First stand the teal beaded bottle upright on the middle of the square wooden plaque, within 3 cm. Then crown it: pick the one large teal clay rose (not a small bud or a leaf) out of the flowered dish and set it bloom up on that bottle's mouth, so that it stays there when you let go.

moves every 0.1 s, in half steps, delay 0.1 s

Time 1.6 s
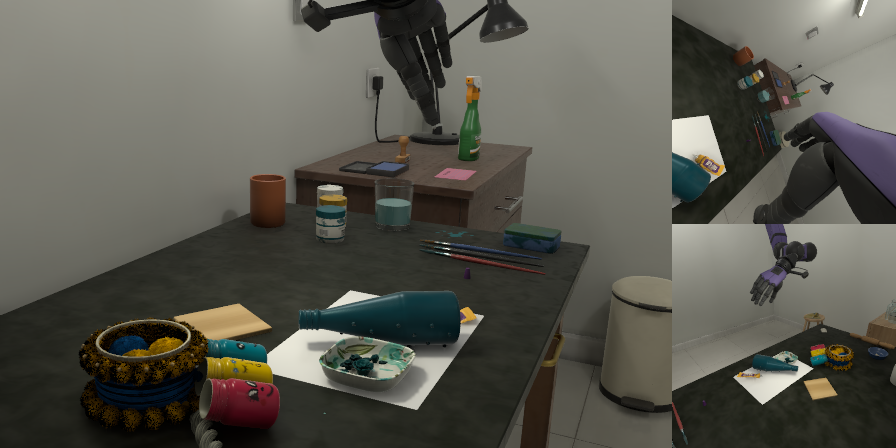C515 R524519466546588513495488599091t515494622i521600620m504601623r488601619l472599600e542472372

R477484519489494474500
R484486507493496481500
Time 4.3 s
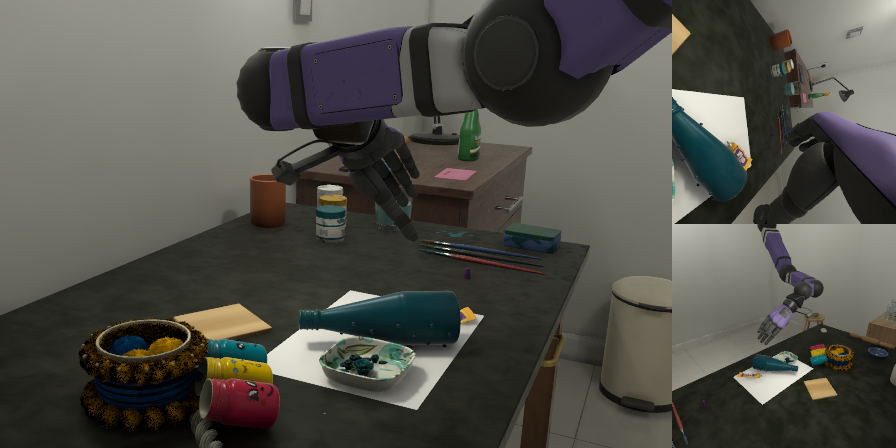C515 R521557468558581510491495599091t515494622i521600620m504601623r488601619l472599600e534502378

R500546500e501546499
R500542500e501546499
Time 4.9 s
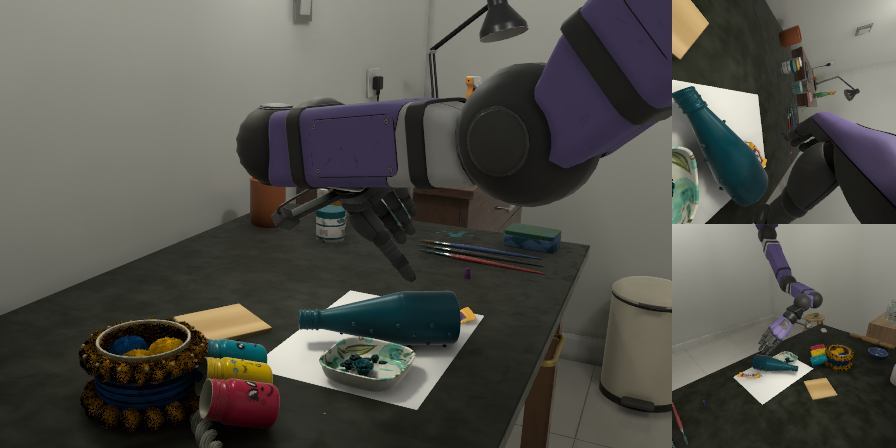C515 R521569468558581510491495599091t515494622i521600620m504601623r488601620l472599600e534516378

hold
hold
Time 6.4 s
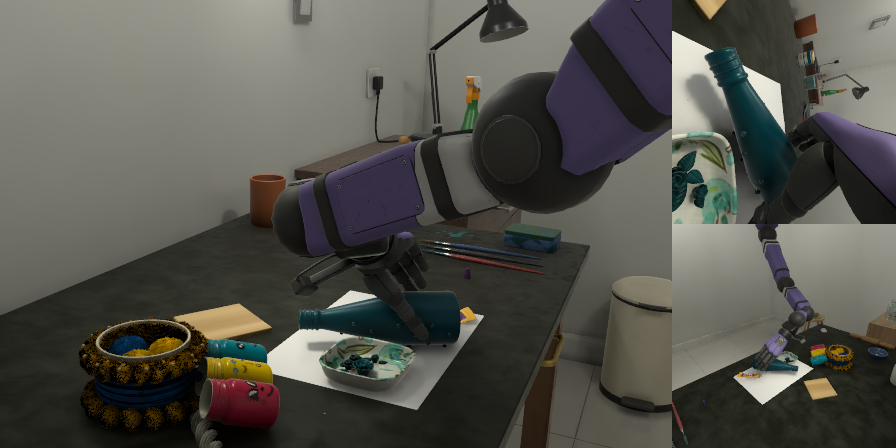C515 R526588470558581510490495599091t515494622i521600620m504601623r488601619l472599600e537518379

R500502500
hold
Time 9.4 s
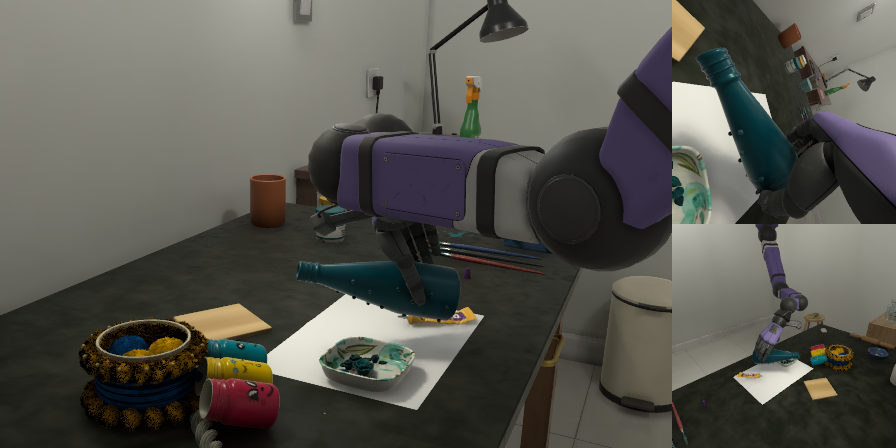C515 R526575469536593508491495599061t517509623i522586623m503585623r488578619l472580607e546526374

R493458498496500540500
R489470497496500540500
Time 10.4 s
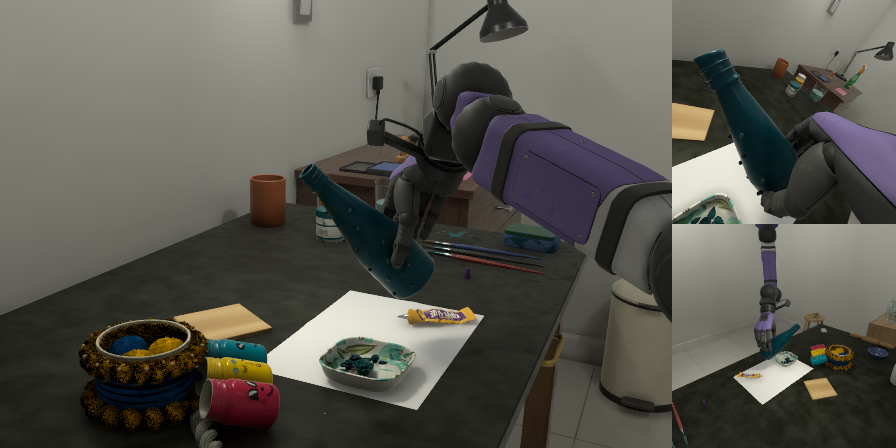C515 R519565467479598502493496600060t514510623i522586623m504585623r488579619l472580607e566537367

R490492498498500524500t503536490
R492492497498500524500
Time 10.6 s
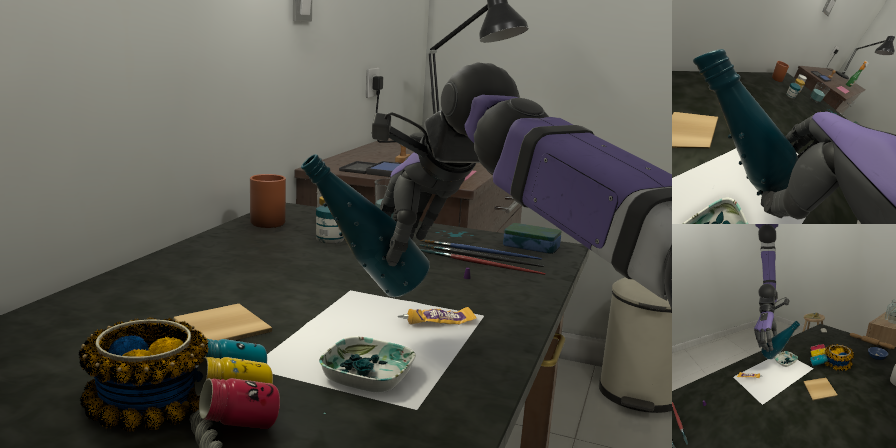C515 R518564467472596502495496600060t514510623i522586623m504585623r488579619l472580607e569537366

R492490497498500527500
R489490497496500531500
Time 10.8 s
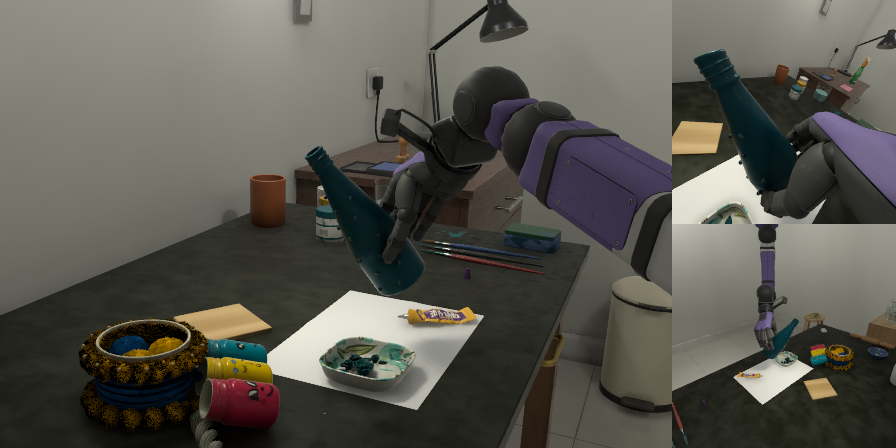C515 R517563466464593501495497600061t514510623i522586623m504585623r488579619l472580607e571538366

R489490497495498535500
R487490495495498538500
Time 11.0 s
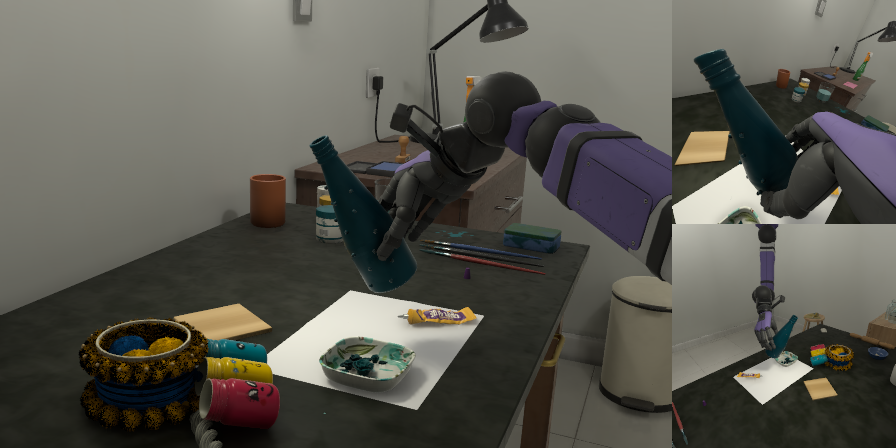C515 R515562466454589500495497600061t514510623i522586623m504585623r488579619l472580607e574538366

R485488495496498540500
R483490494495500541500
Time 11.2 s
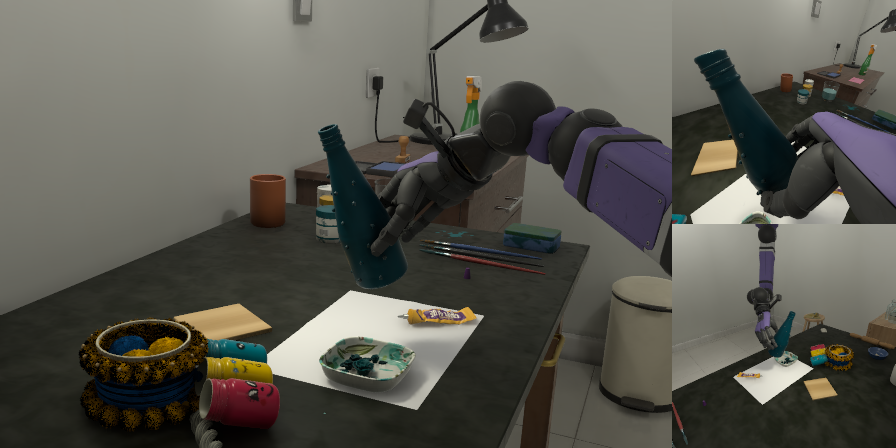C515 R513561465442581499495498600061t514510623i522586623m504585623r488579619l472580607e576538367

R485488495496500540500
R487490495496500537500
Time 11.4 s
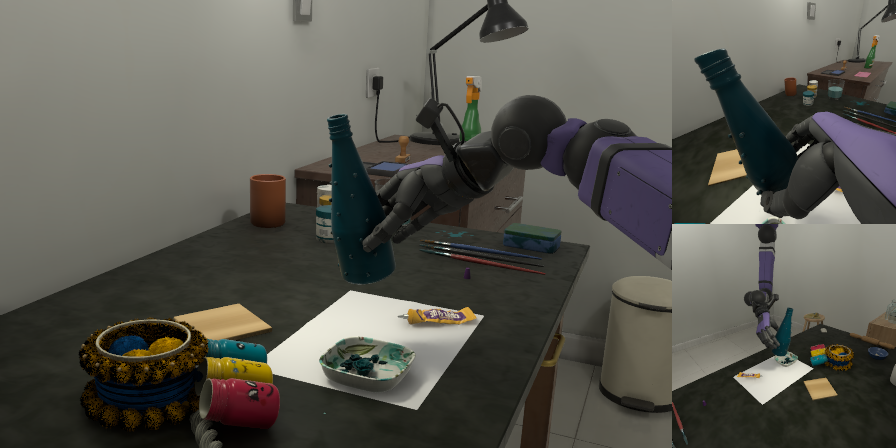C515 R511559464428570497495499600061t514510623i522586623m504585623r488579619l472580607e578539366

R490492496497500528500
R493496498498500518500
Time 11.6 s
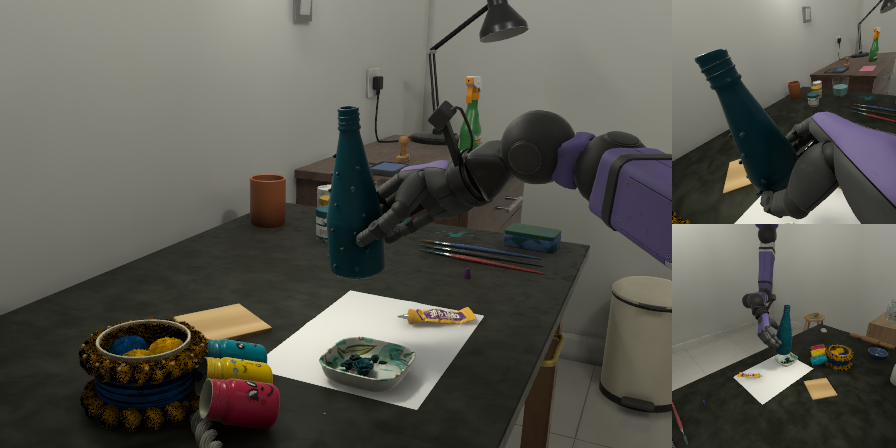C515 R510558464422563497495500600061t514510623i522586623m504585623r488579619l472580607e579539366

R494496500500500508500t504537490i497473498
hold
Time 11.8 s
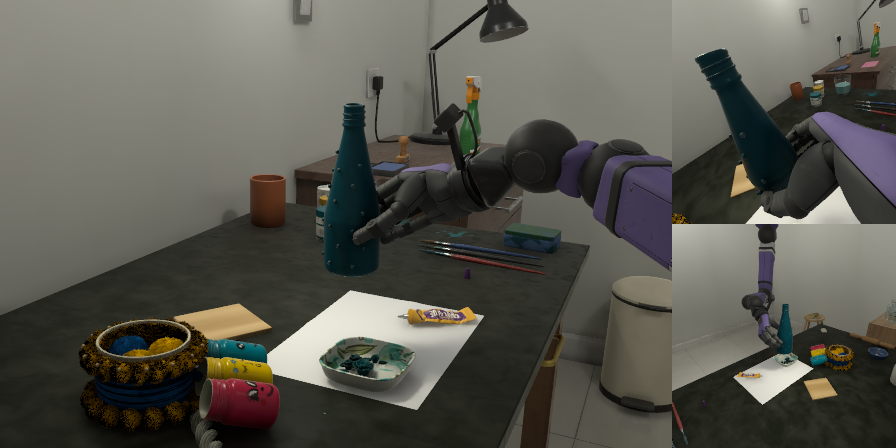C515 R509558464419558496495500600061t515510623i522586623m504585623r487579619l472580607e579539365

hold
hold
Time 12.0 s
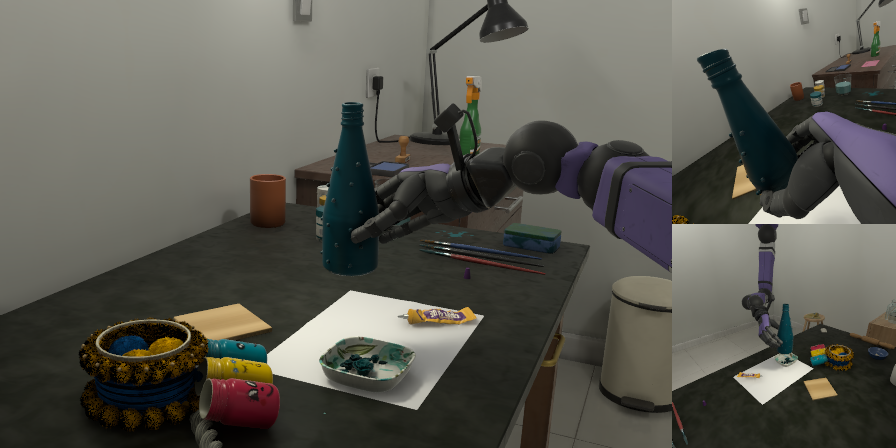C515 R509558464419558496496500600061t515510623i520586623m503585623r487579619l472580607e579539365

B500499501
B500493507
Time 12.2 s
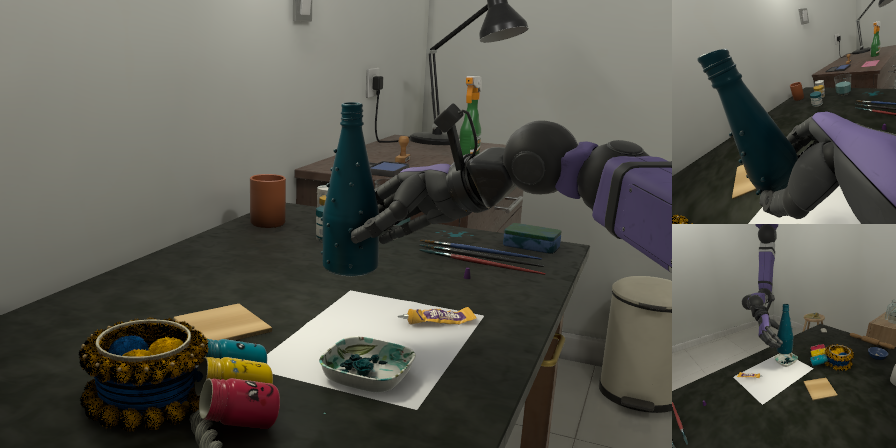C515 R509558464419558496496500600061t515510623i520586623m503585623r487578619l472580607e579539365

B500481520
B500467534
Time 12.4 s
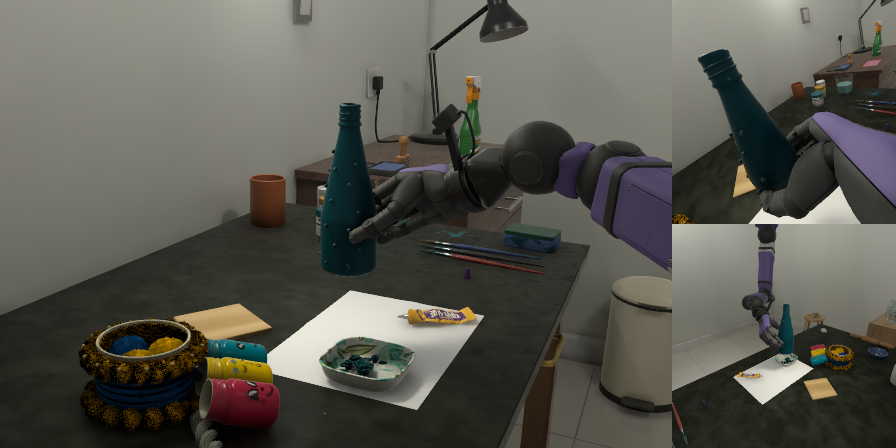C515 R507558464419558494493500600061t515509623i520586623m503585623r487578619l472580607e580539368

R503498506 B499454547
B497445556
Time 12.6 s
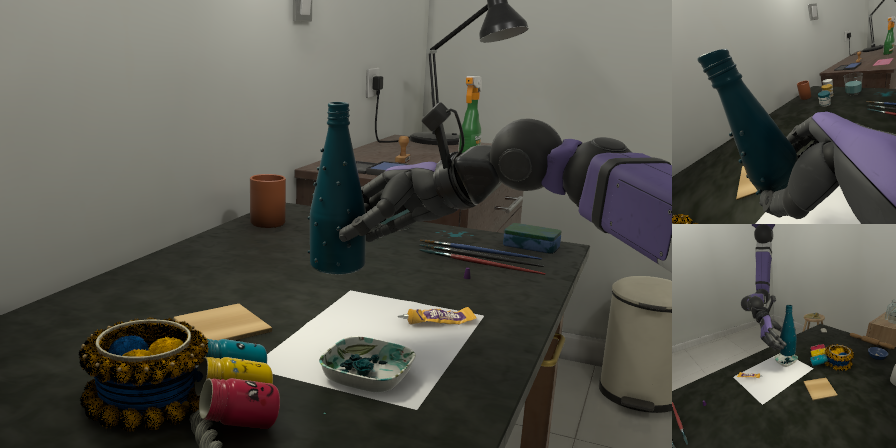C515 R504558467419558491489500599061t516510623i520586623m503585623r487578619l472580607e580539371

Rt502536489i499473497m502488498 B495439563
B492437565
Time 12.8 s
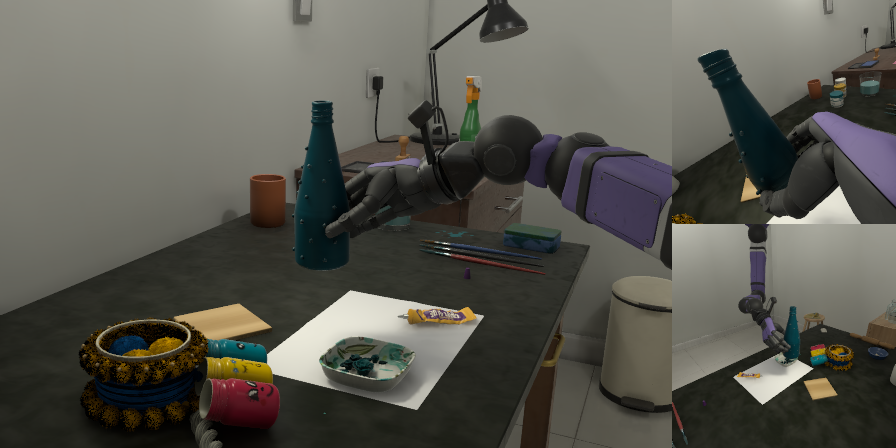C515 R499558470420558484480500598061t516510623i520586623m503585623r487578619l472580607e583539381

B489439564
B487445559
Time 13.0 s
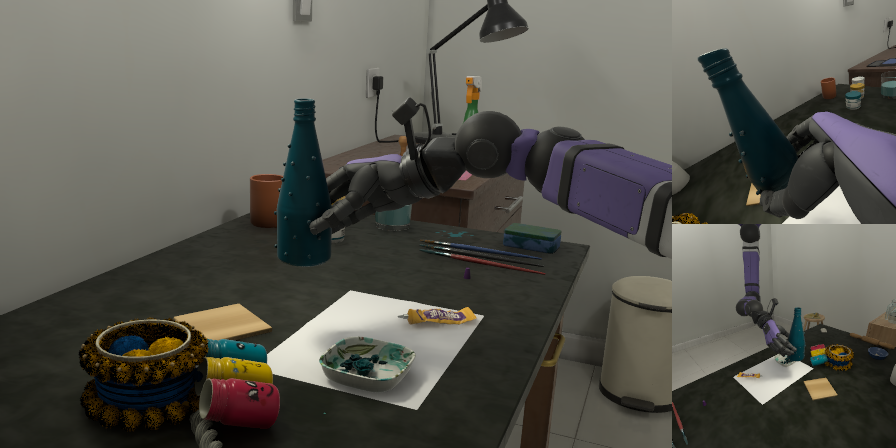C515 R493558473422558476471500596061t515510623i520586623m503585623r487578619l472580607e585539392

B487454550
B488464539
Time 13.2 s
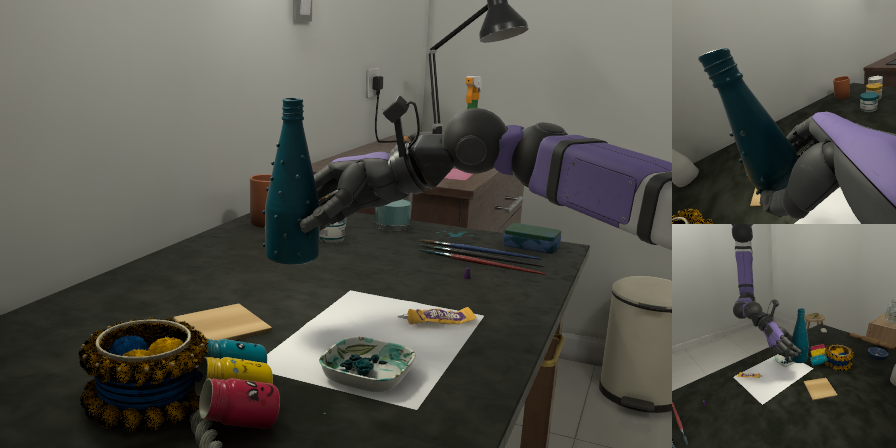C515 R490558474425559470463500593061t516510623i520586623m503585623r487578619l472580607e588539402

B491477526
B496490512
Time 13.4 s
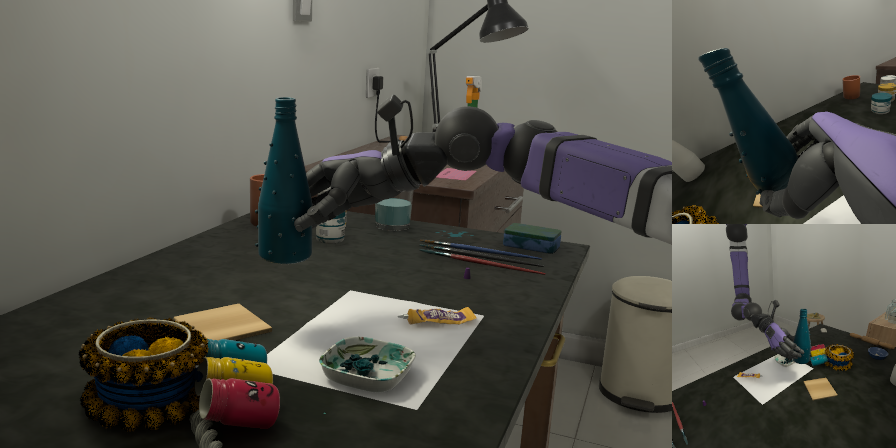C515 R488558475427559465457500590060t516510623i520586623m503585623r487578619l472580607e591539411

hold
R497498497
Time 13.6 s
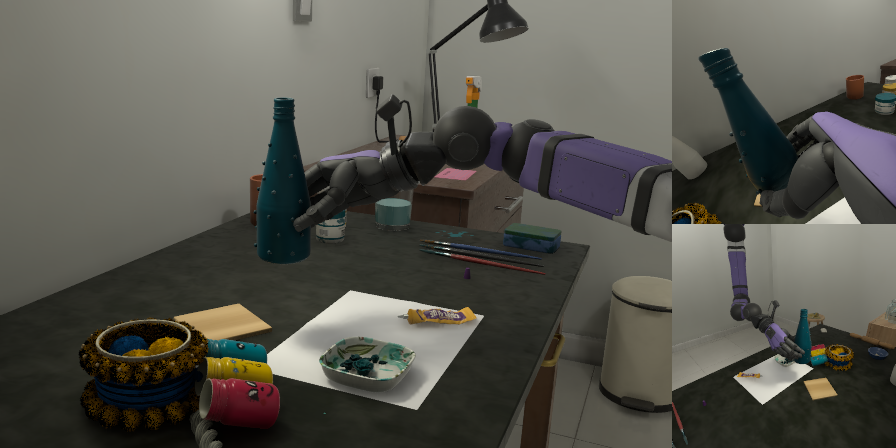C515 R487558475427558465457500590060t516510623i520586623m503585623r487578619l472580607e591539412

Rt501536489
hold
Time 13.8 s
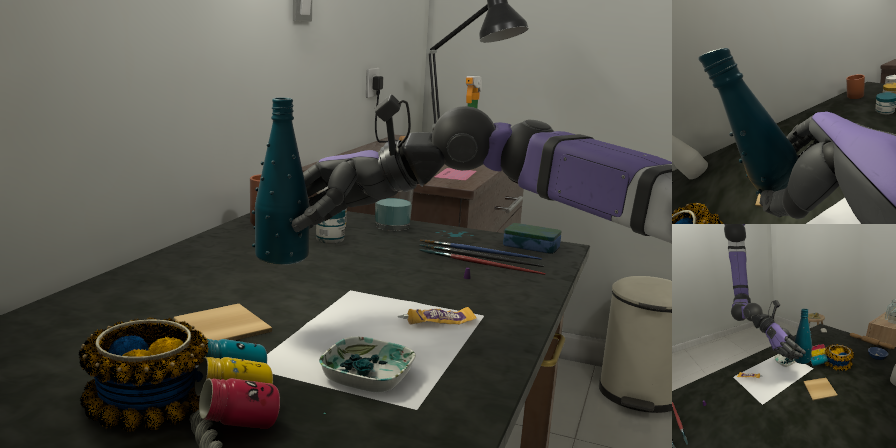C515 R487558474427558465457500590060t515510623i520586623m503585623r487578619l472580607e591539411

hold
R487504504
R469512508499500501500
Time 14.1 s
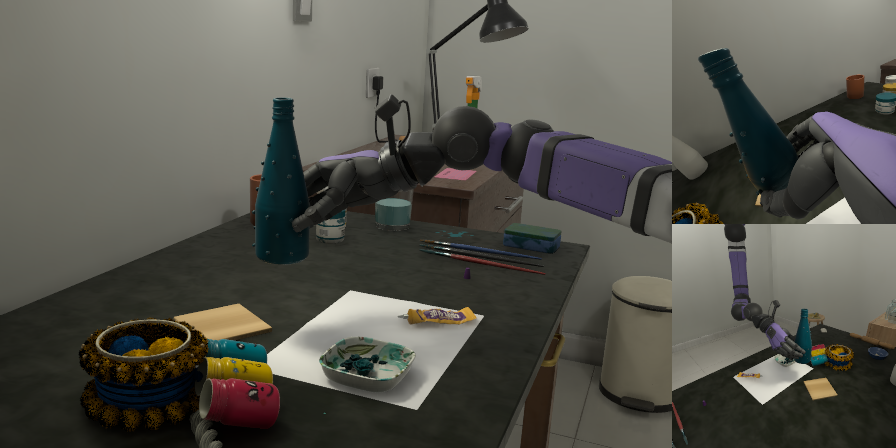C515 R487558475427558465457500590060t515510623i520586623m503585623r487579619l472580607e590539412

R443522516499502501500
R429532521499502501500
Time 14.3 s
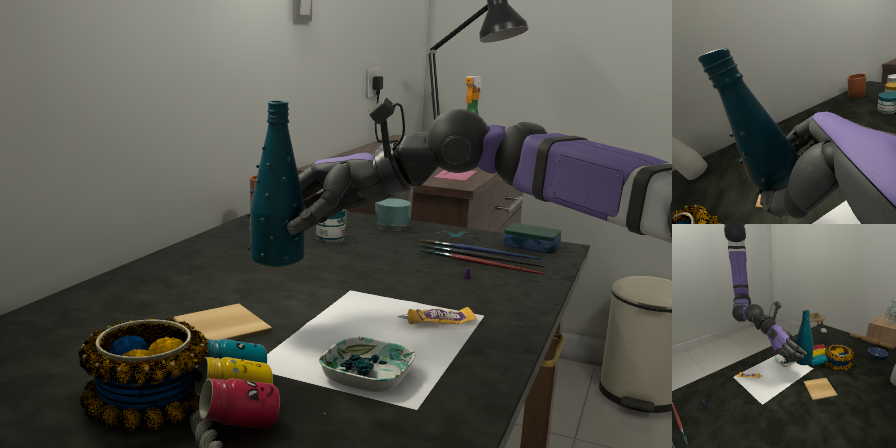C515 R484559475427558465457500590060t515510623i520586623m503585623r487579619l472580607e589538413

R427546520497502503500
R439556517
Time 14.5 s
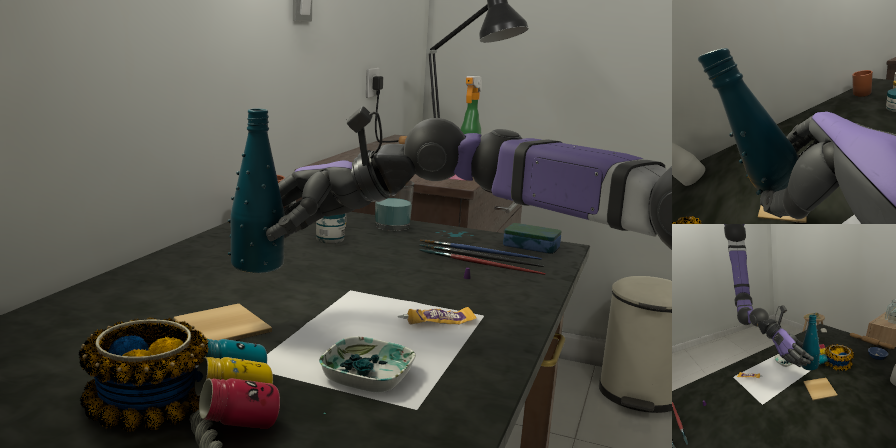C515 R477563477426557465457501590060t515510623i520586623m503585623r487579619l472580607e585536416

R462566509
R479568507500502500500
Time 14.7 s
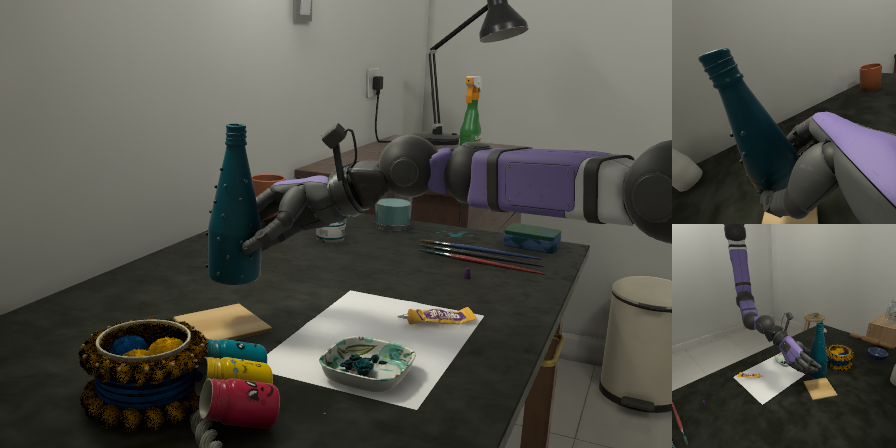C515 R470569479426556464457501590061t515510623i520586623m503585623r487579619l472580607e580533419

R493558504
R499542501
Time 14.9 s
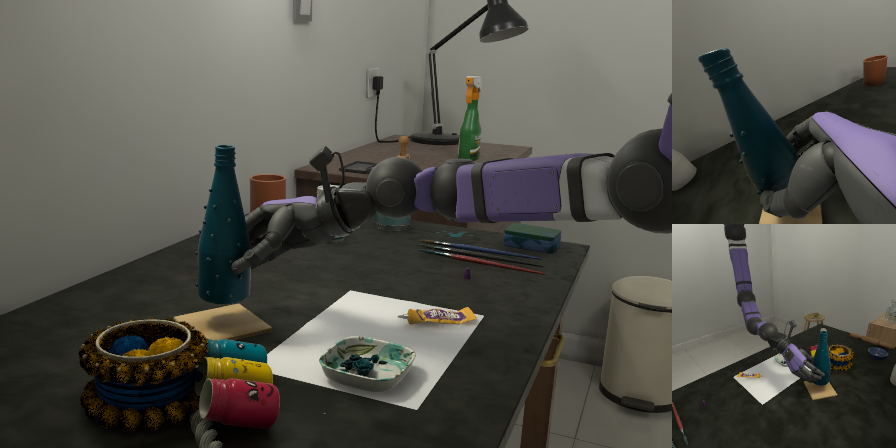C515 R468576480425556464458502591060t515510623i520586623m503585623r487579619l472580607e577532421

R501526501
R500514500
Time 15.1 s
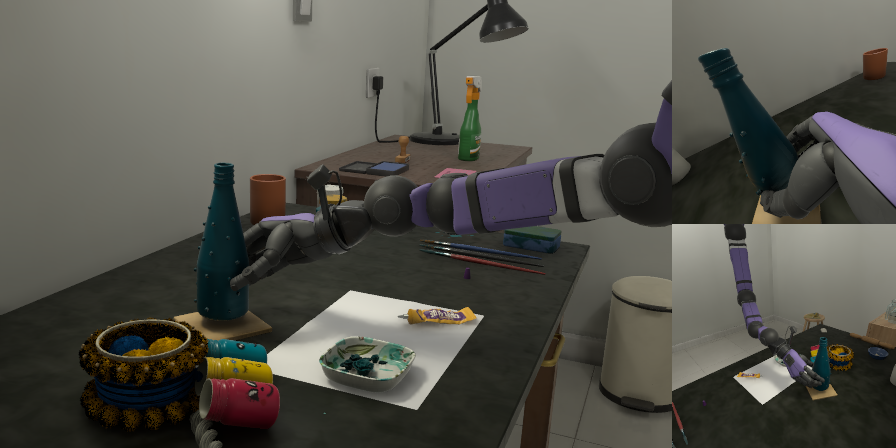C515 R467581480425556464458501591060t515510623i520586623m503585623r487579619l472580607e576531422

R499504501
hold
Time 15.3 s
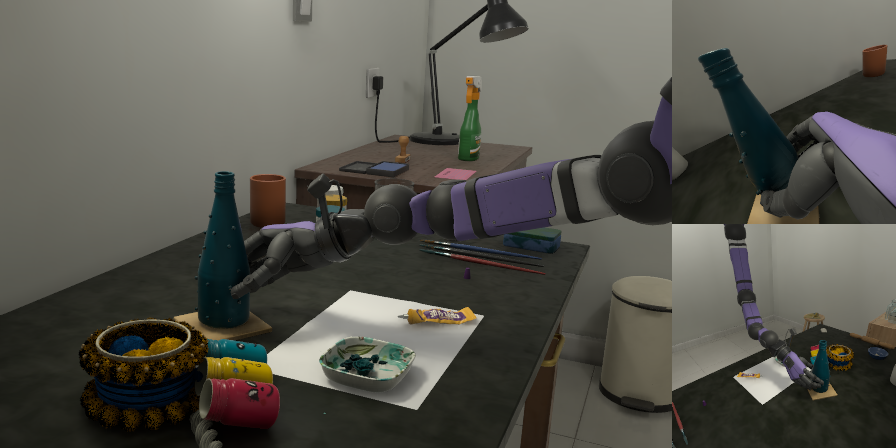C515 R468583480425556465458502591060t515510623i520586623m503585623r487579619l472580607e575530422

hold
R500500500
R500502500
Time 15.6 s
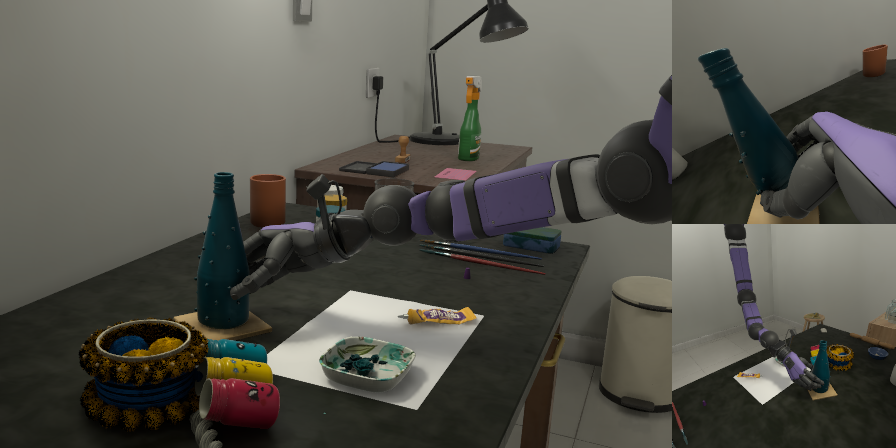C515 R467583480425556465458501591060t515510623i520586623m503585623r487579619l472580607e575530422

R500502500
hold
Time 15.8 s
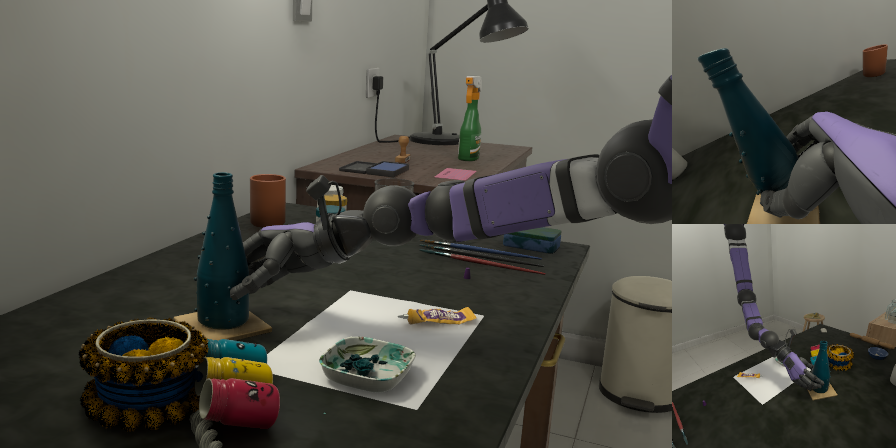C515 R467583480425556465458501591060t515510623i520586623m503585623r487579619l472580607e575530422

R500502500
hold
Rt500536489i500472497m502487498
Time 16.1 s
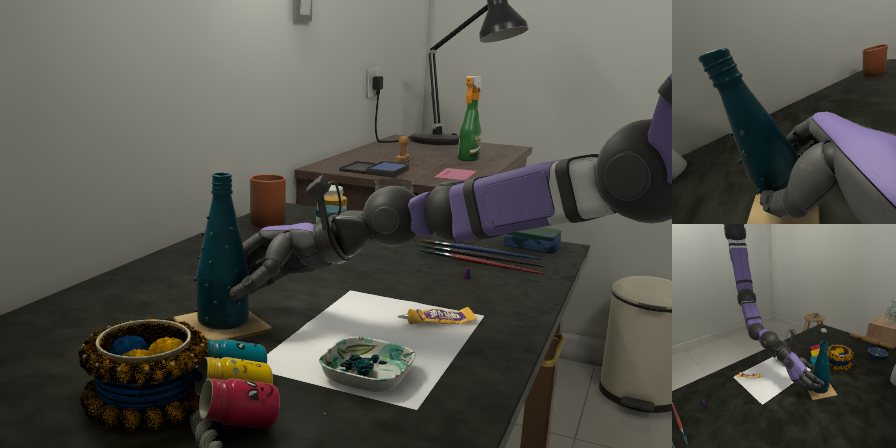C515 R467583480425556465458502591060t516510623i520586623m503585623r487579619l472580607e575530422

R501502499
Rt499529494i499479499m502490499r500497500
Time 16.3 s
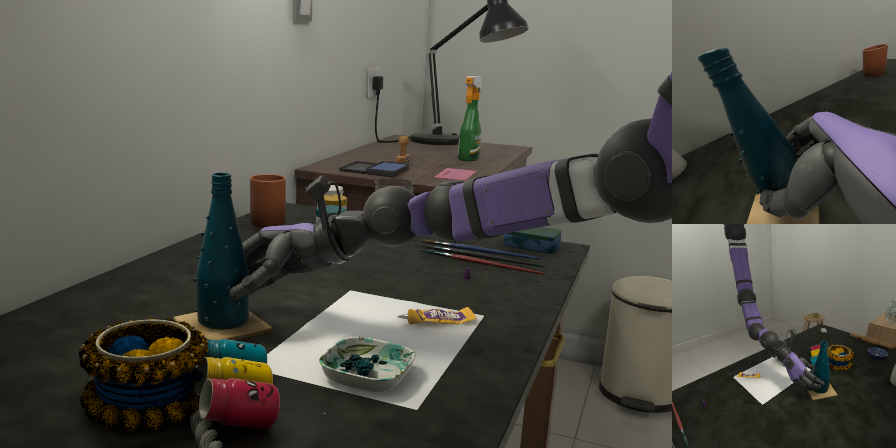C515 R467583480425556465458502591060t516510623i521586623m504585623r487579619l472580607e575530422

Rt499510499i499493500m500497500r500499500
Rt500499500i499501500m499501500r500501500l500501500
Rt500498500i499502500m499502500r500502500l500502499
Rt500497500i499503500m500503500r500504500l500504499
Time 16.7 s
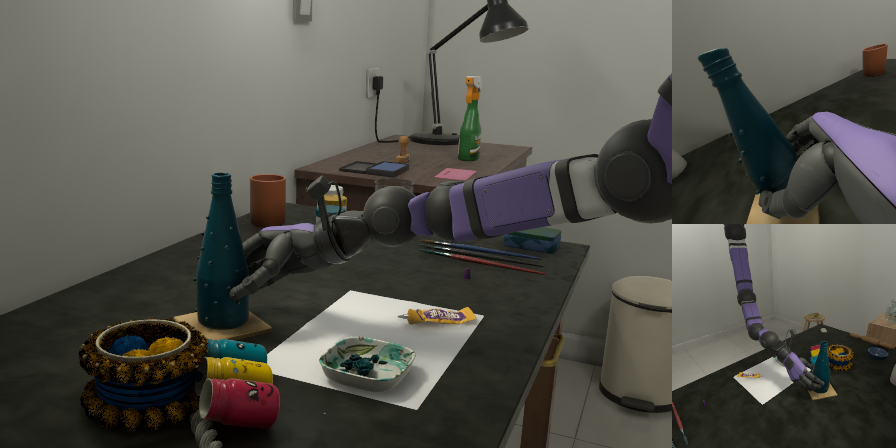C515 R467583480425556465458502591064t516508623i521588623m503586623r487579619l472580607e575530422

Rt500496500i499503500m500504500r500505500l500505499
Rt499490499i500509498m501511500r500513500l500513495
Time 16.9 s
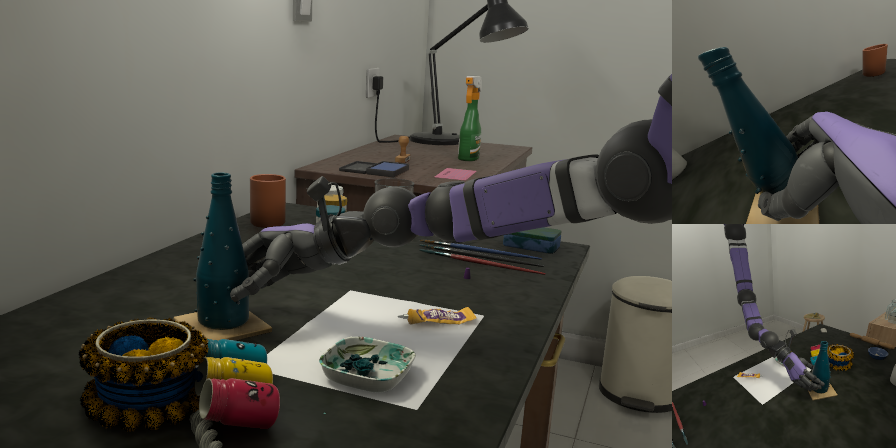C515 R467583480425556465458502591068t516506623i521590623m503588623r487582619l472583606e575530422

Rt499489499i500510498m501512500r500514500
Rt499492499i501506499m501508500
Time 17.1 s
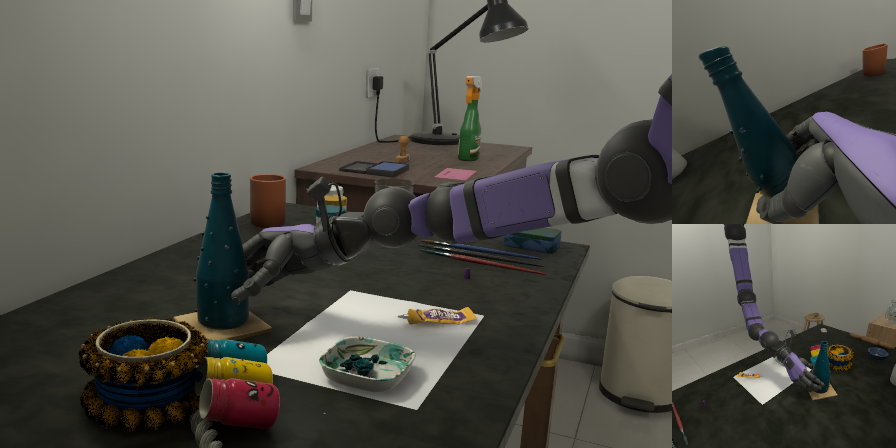C515 R467583480425556465458501591083t515499623i521597621m504596623r487592620l472592603e575530422

Rt500497499r500507500l500505498
R501498501t500495500i500504499m500505500r500509500l500507497
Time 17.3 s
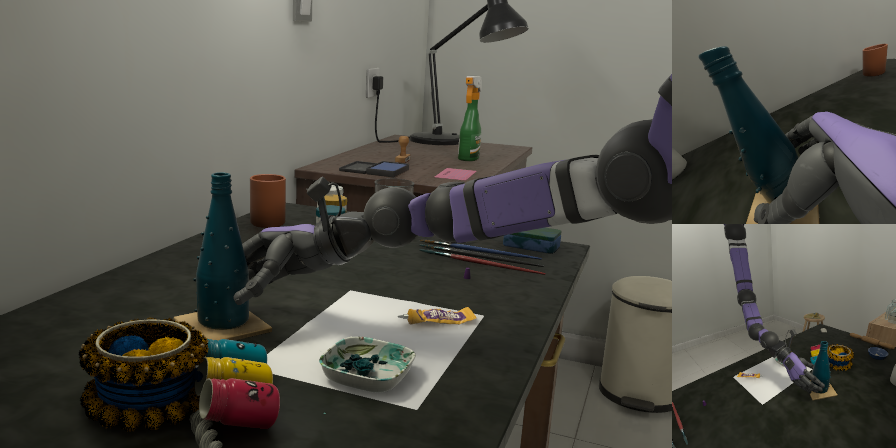C515 R467583480425556465458501591088t515495622i521599621m504599623r487596619l472595602e575530422

R507492504t500495500i500505499m500506500r500506501l500506497
R515480507
